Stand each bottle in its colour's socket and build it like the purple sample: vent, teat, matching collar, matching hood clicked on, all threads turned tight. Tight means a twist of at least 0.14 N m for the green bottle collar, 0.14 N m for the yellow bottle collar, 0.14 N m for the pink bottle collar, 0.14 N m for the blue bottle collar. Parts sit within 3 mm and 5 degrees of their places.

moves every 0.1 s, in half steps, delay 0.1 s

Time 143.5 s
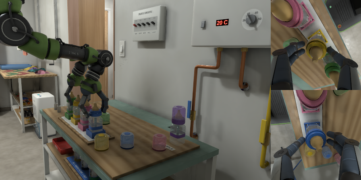C510 R459566478510599512566484574059t500462646i512537646m488537647e401485431 L430566519508600501401508488058t500538646i512463646m488463646e361481518

R499498497498360499500 L498498499497360501500
R499498497498374499500 L496498499499374502500
R499498497498394499500 L496498499499394502500
R499498497498422499500 L496498499500422500500
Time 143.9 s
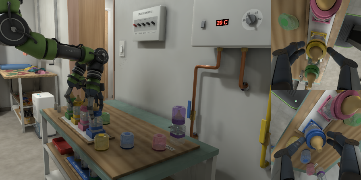C510 R459566478500599516501484599059t500462646i512537646m488537647e399485429 L430566519505600506433508426058t500538646i512463646m488463646e357482520

R500500500498446499500t500503500i500498500m500497500 L499498497498446499500t500497500i500502500m500502500
R500500500500468500500t500505500i500495500m500495500 L498500499498468499500t500495500i500505500m500505500
R498502499t500505500 Lt500495500
Rt500505500i500495500m500495500 L498502499t500495500i500505500m500505500
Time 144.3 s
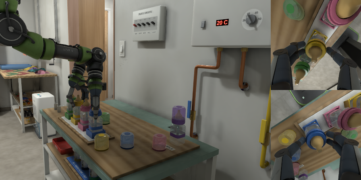C510 R459566478496599515477484596052t500465646i512534646m488534647e398485428 L430566519503600506452507412052t500535646i512466646m488466646e355483520

R498500499500498500500t500501500i500495500m500495500 Lt500499500i500505500m500505500
Rt500502500i500499500m500499500 L498500499i500505500m500500501
Rt500508498i500495499m500495499 Lt500494499i500503500m500503500
Rt500515496i500491498m500491498 Lt500487497i500506499m500507499
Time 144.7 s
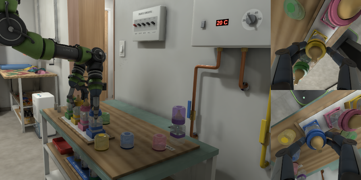C510 R459566478496599515476484596050t500466646i512533647m488532647e398485428 L430566519503600506453507412049t500535646i512469647m488468647e355483520

Rt500517496i500488498m500488498 Lt500482495i500510498m500512497
Rt500515496m500488497 Lt500484496
Rt500515496i500487497m500487497 Lt500484496i500513497m500513497
hold
R498500499500518500500 L498500499500518500500
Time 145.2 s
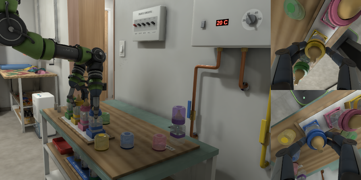C510 R459566478496599515476484596047t500468645i512532646m488532646e398485428 L430566519503600506453507412046t500532645i512468647m488468647e355483520

R496500499500544500500 L498500499501544498500
R496500501500578500500 L497500501501578498500
R496500501500608500500 L497500501500606500500
R496500501500626500500 L497500501502624501500
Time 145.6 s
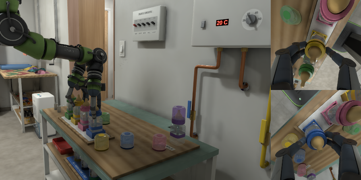C510 R459567478501599516511484598047t500468645i512532646m488532646e399485430 L430567519506600505426508433046t500532645i512468647m488468647e358482520

R496500501500634500500 L497500501502634501500
R496500501500638500500 L497500501502636501500
R496500501499638502500 L497500501502638501500
R495500502499640502500 L499500502502638501500
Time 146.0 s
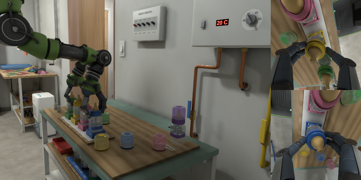C510 R459567478512599511575484564047t500468645i512532646m488532646e401485431 L430567519508600500400508501046t500532645i512469646m488468647e361481518

R497500503499640502500 L499500502502638501500
R497500503500640500500 L499500502502638501500
R497500501502640501500 L499500502502640501500
R497500501502640501500 L499500502500640500500
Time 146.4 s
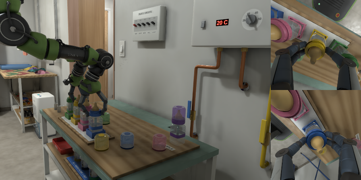C510 R459567479516599499599484494047t500468645i512532646m488531646e400485430 L430567520506600494429508570046t500532645i512469646m488468647e358482516

R499500502502640501500 L499500502500640500500
R499500502502640501500 L497500501502638501500
R499500502500640500500 L498500499503638499500
R499498502500640500500 L498500499503638499500
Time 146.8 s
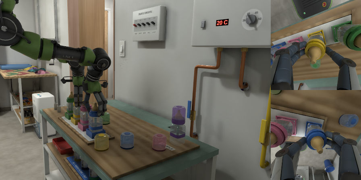C510 R459567479511599488566484427047t500468645i512532646m488531646e395485427 L430567520500600492498508600046t500532645i512469646m488468647e349484516

R499500502502638501500 L500500500501638498500
R499498502503630499500 L500500500501628498500
R500498500503616499500 L500498500501616498500
R500498500503598499500 L500498500501596496500
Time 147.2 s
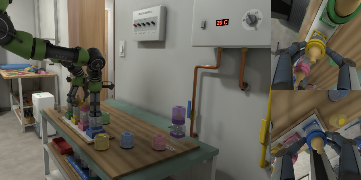C510 R459567479500599484500484401047t500468645i512532646m488531646e391485423 L430567520494600493564509576046t500532645i512468646m488468647e340485517

R500498500503578499500 L500498500501578496500
R500498500500560500500 L500498500501560498500
R500498500500546500500 L500498500501546498500
R500498500501532498500 L498498499501532498500
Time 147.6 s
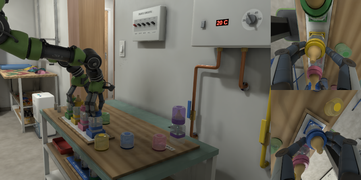C510 R459567479494599486464484408047t500468645i512532646m488531646e389485422 L431567519493600496588508547046t500531645i512467647m488469646e336485517

hold
Lt500486497i500515497m500510498
hold
R503498499498504499500 L497500503
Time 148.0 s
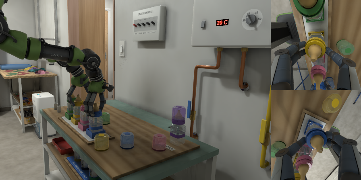C510 R459567479493599487458485411047t500468645i512532646m488531646e389485421 L431567519494600497591507541045t500531645i512467647m488470646e335485517

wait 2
R501496498t500510499i500492499m500493499 Lt500491498i500510498m500506499
Rt500502500i500498500m500498500 L497498503t500498500i500502500m500501500
R501494498t500499500i500501500m500501500 L497496501t500501500i500499500m500499500
R501490498t500498500i500502500m500502500 L497490501t500502500i500498500m500498500
